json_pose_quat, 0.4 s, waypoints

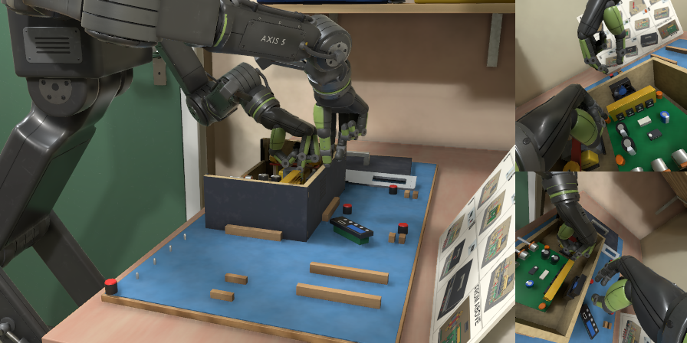R 503 -139 135, 0 0 -100, 26 96 0, 24, tips 15 28 124, 24 66 126, 7 66 125, -10 40 66, -21 39 60. L 442 -54 72, 15 -28 -95, -96 19 -21, 0, tips 21 -44 81, 17 -47 124, 6 -44 75, -10 -40 66, -22 -38 60. Base. Camera 532 -1081 390, -16 94 -29, 99 16 -1
{"right": {"position": [0.503, -0.139, 0.135], "rotation": [0.000, 0.133, 0.991, 0.001], "gripper": 0.024, "thumb": [0.015, 0.028, 0.124], "index": [0.024, 0.066, 0.126], "middle": [0.007, 0.066, 0.125], "ring": [-0.010, 0.040, 0.066], "little": [-0.021, 0.039, 0.060]}, "left": {"position": [0.442, -0.054, 0.072], "rotation": [0.028, 0.616, -0.772, 0.158], "gripper": 0.000, "thumb": [0.021, -0.044, 0.081], "index": [0.017, -0.047, 0.124], "middle": [0.006, -0.044, 0.075], "ring": [-0.010, -0.040, 0.066], "little": [-0.022, -0.038, 0.060]}, "base": [0.000, 0.000, 0.000]}

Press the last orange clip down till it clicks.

{"right": {"position": [0.502, -0.139, 0.136], "rotation": [0.001, 0.133, 0.991, 0.001]}, "left": {"position": [0.441, -0.056, 0.094], "rotation": [0.025, 0.604, -0.781, 0.154]}}
